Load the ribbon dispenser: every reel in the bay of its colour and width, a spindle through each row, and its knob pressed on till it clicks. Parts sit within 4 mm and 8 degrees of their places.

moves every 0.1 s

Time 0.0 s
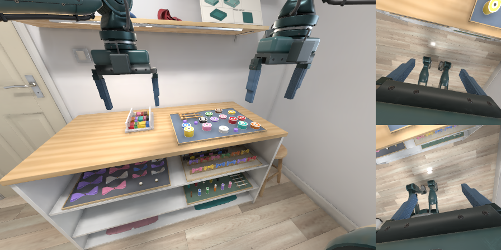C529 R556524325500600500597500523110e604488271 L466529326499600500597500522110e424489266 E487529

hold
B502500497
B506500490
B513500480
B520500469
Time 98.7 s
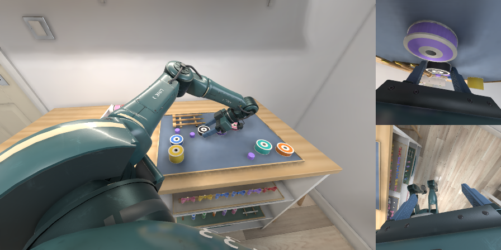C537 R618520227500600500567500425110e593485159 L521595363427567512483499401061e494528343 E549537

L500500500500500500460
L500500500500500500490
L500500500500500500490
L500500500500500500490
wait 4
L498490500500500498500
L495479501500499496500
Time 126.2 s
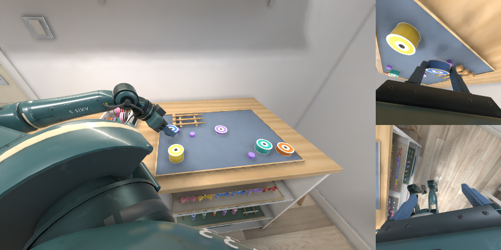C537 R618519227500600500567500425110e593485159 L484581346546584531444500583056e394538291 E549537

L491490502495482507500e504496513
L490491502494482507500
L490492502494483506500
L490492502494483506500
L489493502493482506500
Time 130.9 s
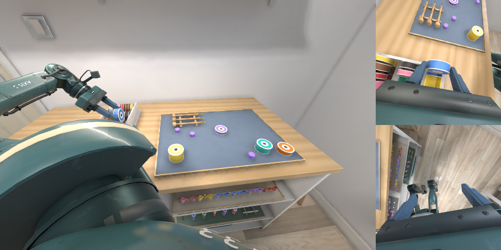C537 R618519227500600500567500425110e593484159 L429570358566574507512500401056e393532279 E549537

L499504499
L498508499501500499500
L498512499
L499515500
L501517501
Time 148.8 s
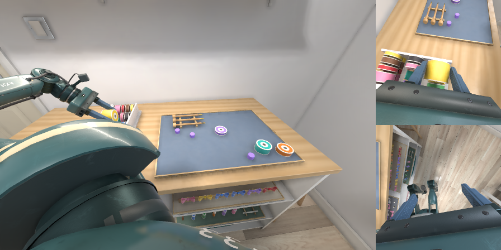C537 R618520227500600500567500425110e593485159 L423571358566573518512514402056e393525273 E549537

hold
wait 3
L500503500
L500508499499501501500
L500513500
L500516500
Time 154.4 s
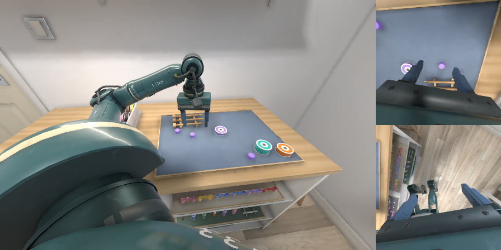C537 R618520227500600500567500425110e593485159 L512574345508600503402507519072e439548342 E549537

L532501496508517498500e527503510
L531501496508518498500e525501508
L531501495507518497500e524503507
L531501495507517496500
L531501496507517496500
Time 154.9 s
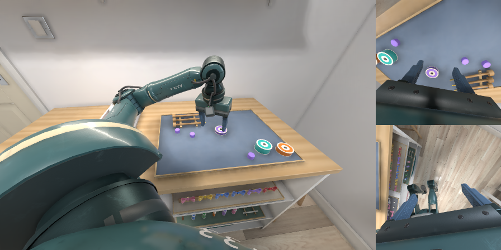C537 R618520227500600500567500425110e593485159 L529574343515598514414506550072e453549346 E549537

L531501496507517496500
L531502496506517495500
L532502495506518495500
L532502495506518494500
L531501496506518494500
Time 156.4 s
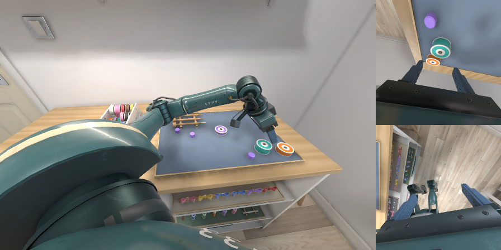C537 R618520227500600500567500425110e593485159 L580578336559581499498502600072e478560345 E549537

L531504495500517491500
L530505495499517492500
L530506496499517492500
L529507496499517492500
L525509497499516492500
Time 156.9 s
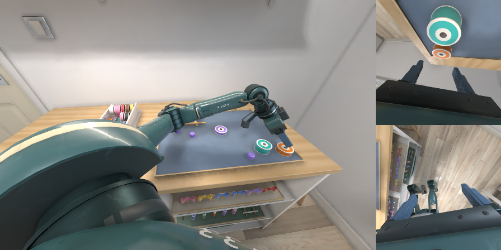C537 R618520227500600500567500425110e593485159 L597581334567571478530501595072e489564342 E549537

L519510497499513494500
L510506499499507496500
L503502500
hold
hold
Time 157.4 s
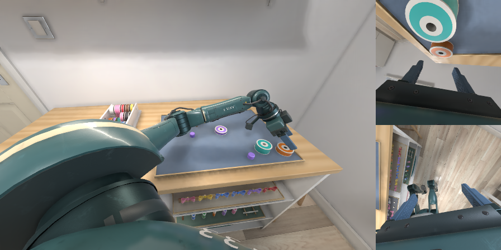C537 R618520227500600500567500425110e593485159 L602583333568566468542500591072e493567340 E549537

hold
Le499494502
Le497485506
L500499500e496481508
Le496480508
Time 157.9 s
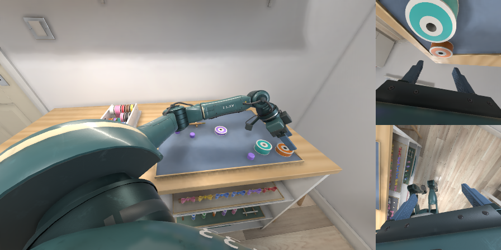C537 R618520227500600500567500425110e593485159 L602584333568567469542500591072e492562342 E549537

L500499499e497480507
Le497480506
L500500500e498485504
Le500492502
hold
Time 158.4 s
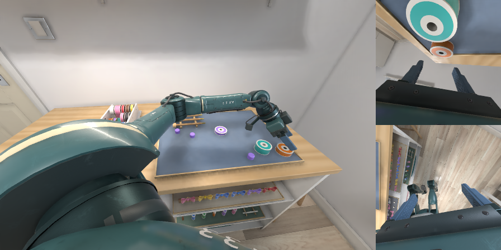C537 R618520227500600500567500425110e593485159 L602584333568567469542500591072e491554344 E549537

hold
hold
L496507501501500501500
L493515502
L495520502
L498521501
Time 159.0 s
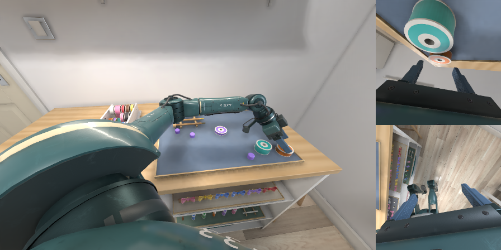C537 R618520227500600500567500425110e593485159 L600589334567567469542500591072e489556344 E549537

L500517500
L500513500
L500508500
L500505500
hold
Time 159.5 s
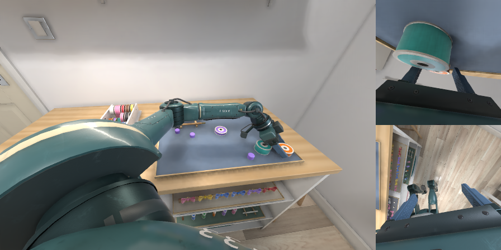C537 R618520227500600500567500425110e593485159 L600596334567567469542500591072e489559344 E549537

hold
L500500499500500500460
L500500499500500500460
L500500500500500500460
L500500501500500500460
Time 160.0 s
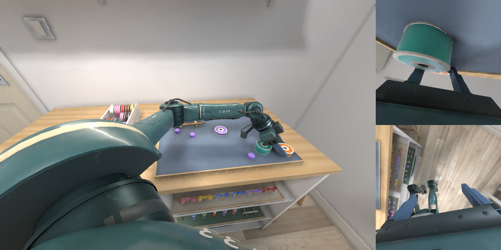C537 R618520227500600500567500425110e593485159 L600596334567567469542500591057e489559344 E549537

L500500500500500500490
L500500500500500500490
L500500500500500500490
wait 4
L498490506501499501500
L494480513501499502500
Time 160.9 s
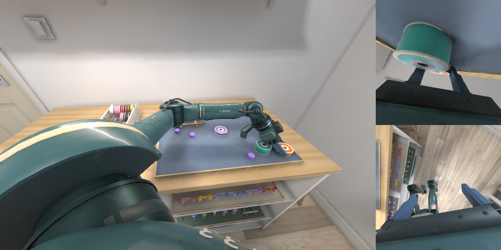C537 R618520227500600500567500425110e593485159 L600594335567568470541500591056e488558344 E549537

L481474519503497505500
L468474522505496509500
L457475522506495511500
L451479521506494511500
L447483519506494511500
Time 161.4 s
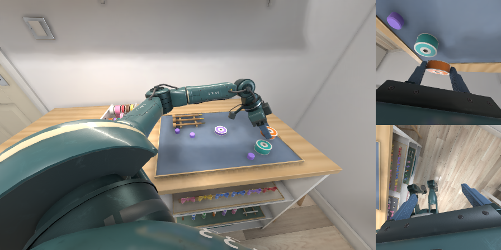C537 R618520227500600500567500425110e593485159 L582581346558579481534498594056e476547348 E549537

L446486518506495512500
L445488517506495512500
L444490516505494512500
L443491516505494512500
L443491515505495513500
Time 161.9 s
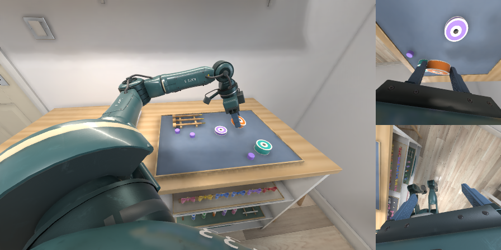C537 R618520227500600500567500425110e593485159 L555575354543590494525494597056e457540347 E549537

L442492514505495513500
L442493514505494513500
L442494514504494513500
L441494514504494513500
L441494513504494513500
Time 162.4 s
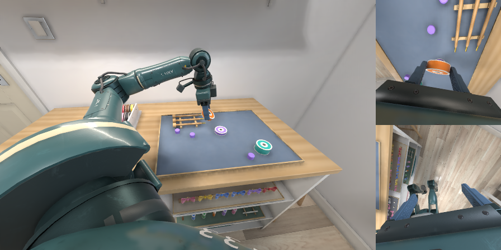C537 R618520227500600500567500425110e593485159 L520570362519598507515490598056e440537342 E549537

L441495513504494513500
L441496513504494513500
L441496512504494513500
L440496512503494513500
L442497511503495513500
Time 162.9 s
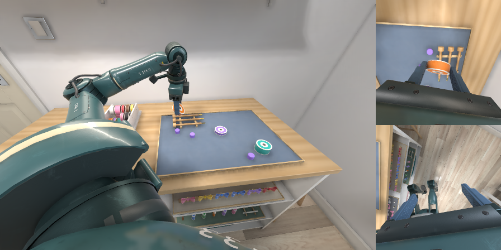C537 R618520227500600500567500425110e593485159 L488568368495599515507486599056e425538335 E549537

L450498509502495512500
L458498508502496510500
L462499507502496508500
L461499507502496508500
Re500500500 L458499507502496509500e485493485
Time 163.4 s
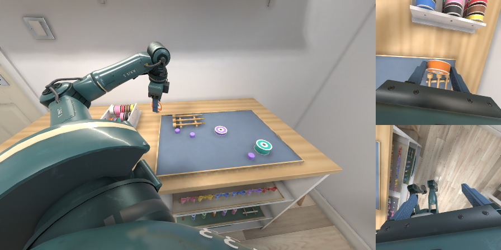C537 R618520227500600500567500425110e593485159 L467567372478596517502483599056e416538327 E549537

L455499507502495510500e484490483
L449499508502495512500e484487481
L443500509502494513500e483482478
L441501508501494513500e485476477
L441501507501494513500e488471477
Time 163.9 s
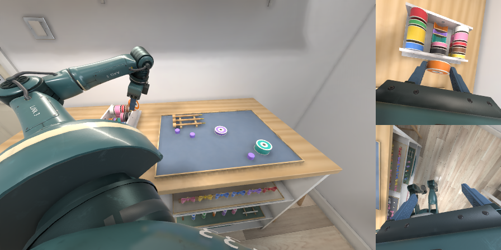C537 R618520227500600500567500425110e593485159 L439567376457589517496480598056e407530316 E549537

L441501506502494513500e493466478
L443502505502494512500e496469481
L447504502501495511500
L452506499501496510500
L465507496501497508500
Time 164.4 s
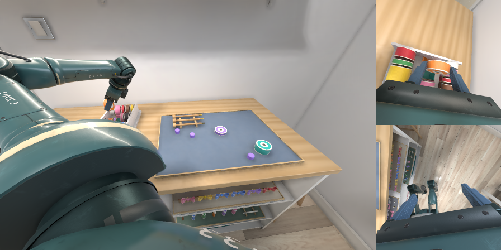C537 R618520227500600500567500425110e594485159 L408568378437576512491477597056e405516307 E549537

L478507494500497506500
L490504495
L497501498
L500500500500500500500
hold
hold
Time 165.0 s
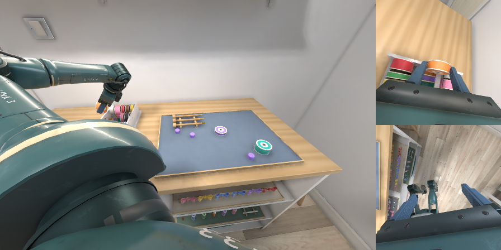C537 R618520227500600500567500425110e594485159 L400571376431572510489476596056e404515305 E549537

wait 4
L501500500
hold
hold
L500501500
L501504500
L502507500
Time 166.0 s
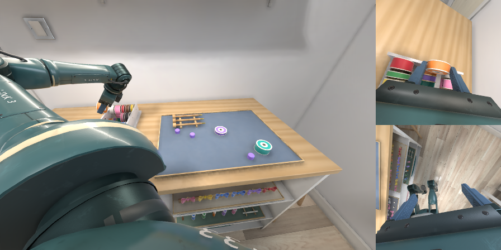C537 R618520227500600500567500425110e594485159 L400571376431572510489476596056e405515306 E549537

L502512499
L501517499
L499519500
L498518500
L499516500e500507504
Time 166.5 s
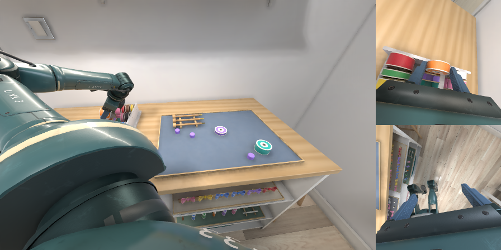C537 R618520227500600500567500425110e594485159 L400580376431572510489476596056e405516308 E549537

L500513500
L500511500
L500510500
L500509500
L500506500
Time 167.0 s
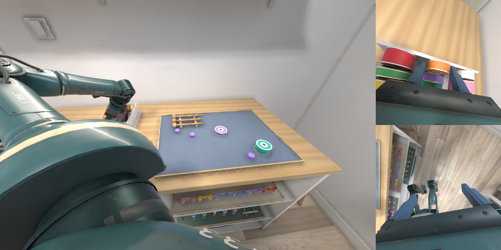C537 R618520227500600500567500425110e594485159 L400586376431572510489476596056e405519309 E549537

L500503500
L500502500
hold
hold
hold
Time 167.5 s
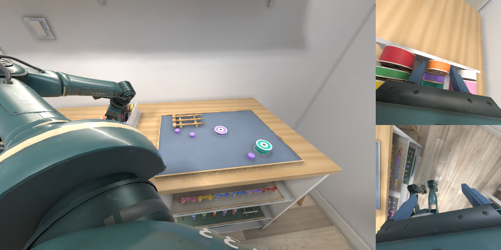C537 R618520227500600500567500425110e593485159 L400587376431572510489476596056e405519309 E549537

L500500500500500500516
hold
hold
hold
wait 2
L500487500
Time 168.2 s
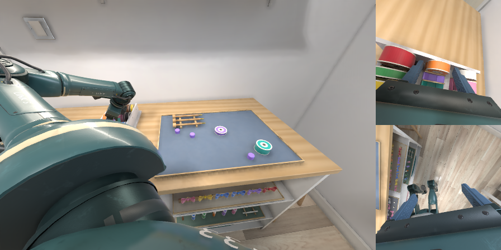C537 R618520227500600500567500425110e593485159 L400587376431572510489476596072e405519309 E549537

L501474500500500499500
L509467499500501495500
L520466498499503491500
L536472497499504487500e495503493
L548481496499505484500
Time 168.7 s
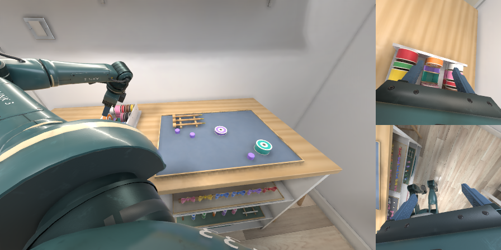C537 R618520227500600500567500425110e593485159 L409572375441580512490478597072e404517305 E549537

L555489495499505482500
L557492495499505482500
L559496495499505482500
L559498495498505482500
L558500495498505482500e507517518
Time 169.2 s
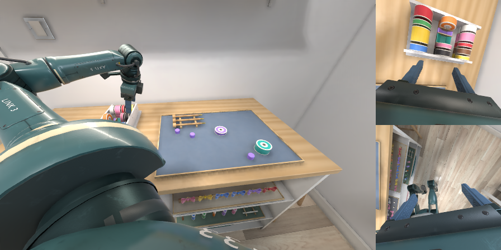C537 R618520227500600500567500425110e593485159 L440567373472595515493482598072e405522310 E549537

L558501495498505482500
L559502495497506482500
L559503495497506482500
L558504495497505482500
L558504495497505482500
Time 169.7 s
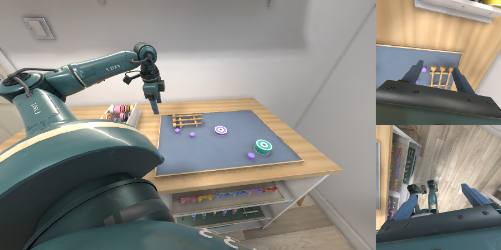C537 R618520227500600500567500425110e593485159 L469568371502599513498487599072e410530320 E549537

L558505496497505482500
L558506496497505482500
L557507495496505482500
L558508495496506482500
L557509496496506482500
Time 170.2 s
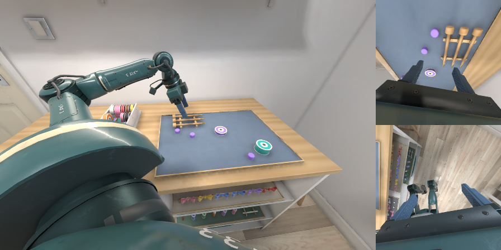C537 R618520227500600500567500425110e593485159 L500571368535594505504494600072e419537330 E549537

L557510496496505482500
L556512496496505483500
L554514496496505483500
L549516496496504484500
L542517497497504486500
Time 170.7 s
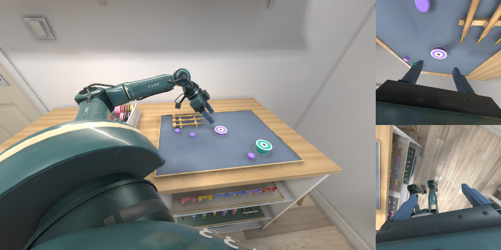C537 R618520227500600500567500425110e593485159 L533578366565576492514499599072e430545338 E549537

L530517498498503489500
L517516500498502492500
L507510500
L502504500
hold
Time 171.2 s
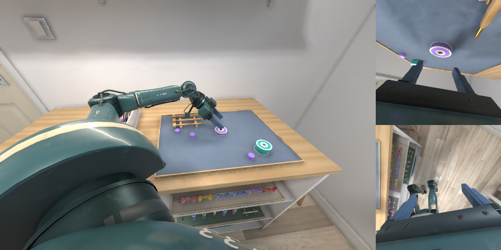C537 R618520227500600500567500425110e593485159 L542584365573567487517500599072e435550339 E549537

hold
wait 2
L501507499
L502514498500500499500
L502519499
L501519500
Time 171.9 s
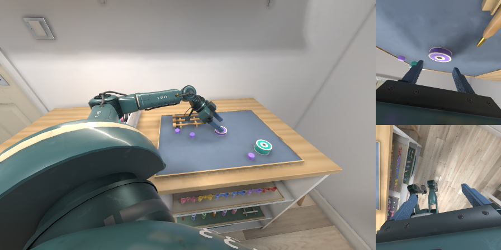C537 R618520227500600500567500425110e594485159 L543590365573567487517500599072e435551339 E549537

L500517500
L500513500
L500508500
L500504500
L500502500
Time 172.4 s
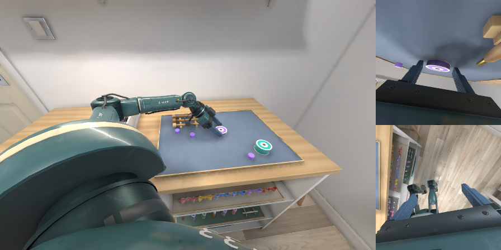C537 R618520227500600500567500425110e593485159 L543595365573567487517500599072e435553339 E549537

hold
hold
L500500500500500500460
L500500500500500500460
L500500500500500500460
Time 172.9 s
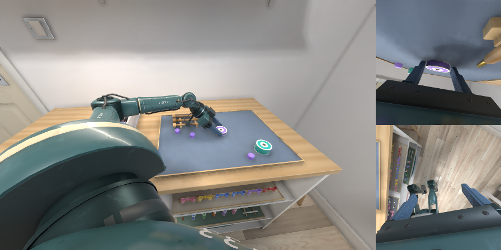C537 R618520227500600500567500425110e594485159 L543596365573567487517500599063e435553339 E549537

L500500500500500500460
L500500500500500500490
L500500500500500500490
L500500500500500500490
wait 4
L496489500500499502500
L491478501501499504500
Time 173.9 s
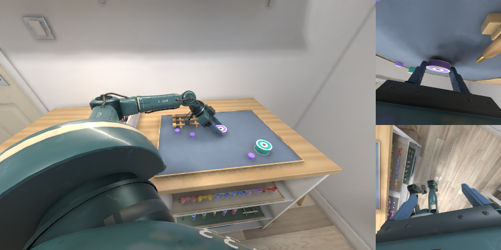C537 R618520227500600500567500425110e593485159 L542593365572568488516500599056e435552339 E549537

L479470502502498508500
L466470503503497513500
L456472504504496517500
L450477505504496518500
L446481505503496518500
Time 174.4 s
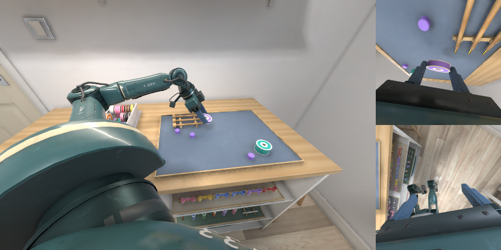C537 R618520227500600500567500425110e593485159 L520578367552585497510497599056e426543335 E549537

L445484505503496519500
L444486505503495519500
L444489505502495519500
L443490506502496519500
L442492506502496519500
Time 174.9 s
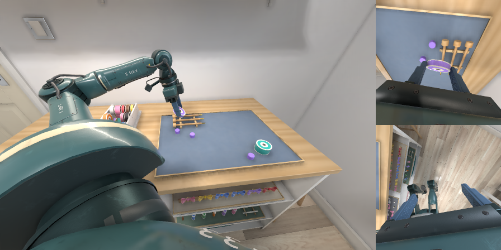C537 R618520227500600500567500425110e593485159 L490571369521598505503494600056e418536329 E549537

L442493506502496519500e487494488
L442494506502496519500e489497489
L442495506502496519500e489495488
L441496506501495520500e489491487
L441497506501495520500e490485486
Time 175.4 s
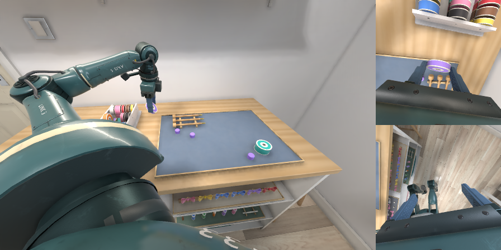C537 R618520227500600500567500425110e594485159 L459568372486599508496491600056e411532321 E549537

L442498506501496519500e490478483
L441499506501496519500e493468481
L442499505500495518500e497462481
L443500506500495518500e501465485
L444502506501496518500
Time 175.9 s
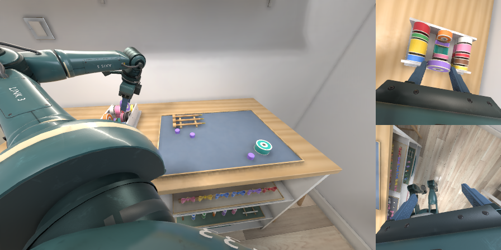C537 R618520227500600500567500425110e593485159 L430568375455589506491489599056e408515312 E549537

L446504506501496518500
L453506505500497516500
L465508504500497512500
L477509502500498508500
L489506501500499504500
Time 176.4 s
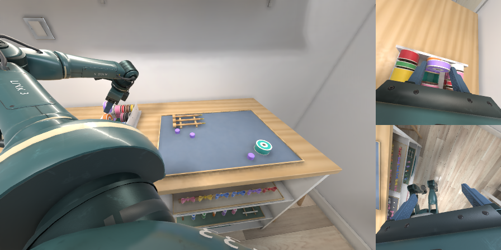C537 R618521227500600500567500425110e594485159 L407571377434575503489486598056e410511311 E549537

hold
hold
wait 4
L500503500500500501500
L500507501
L500513501
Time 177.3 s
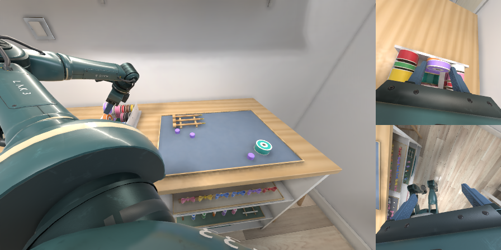C537 R618521227500600500567500425110e594485159 L407573377432574503489486598056e410512312 E549537

L500516500
L500517500
L501517500
L500516500
L500514500
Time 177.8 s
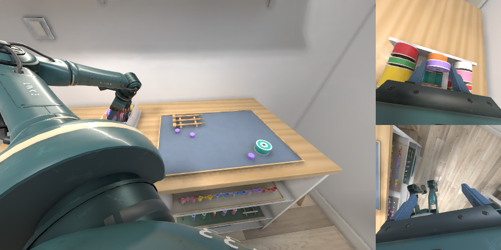C537 R618521227500600500567500425110e594485159 L407582377432574503489486598056e411514314 E549537

L500512499
L500510500
L500508500499500500500
L500506500
L500504500
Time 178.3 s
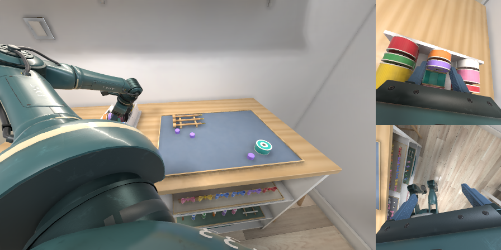C537 R618521227500600500567500425110e594485159 L407587377432574502489487599056e411516316 E549537

hold
hold
L500501500500500500516
hold
hold
